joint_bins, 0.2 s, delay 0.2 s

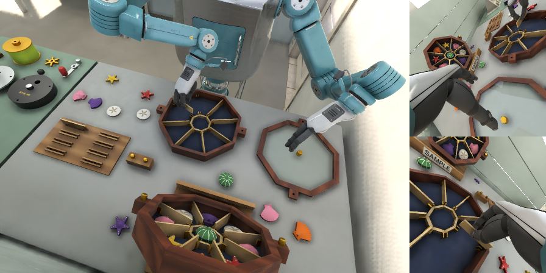R joints 103 10 -107 125 55 -106 137, 410 -46 65, 6 -4 -100, 93 -36 7, 0, tips 15 40 124, 20 54 125, 4 54 126. L joints 37 40 10 108 69 -105 -26, 480 354 132, 0 0 -100, -71 71 0, 96, tips 15 12 123, 21 -106 124, 4 -106 125. Torso joints 247. Base. Camera 886 115 629, -54 -8 -84, -26 96 7

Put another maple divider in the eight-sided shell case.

125 128 124 127 123 129 129 0 128 128 128 128 128 128 128 128 128 128 128 128 128 128 128 128 255 128 128 128 128 128 128 128 128 128 128 128 128 128
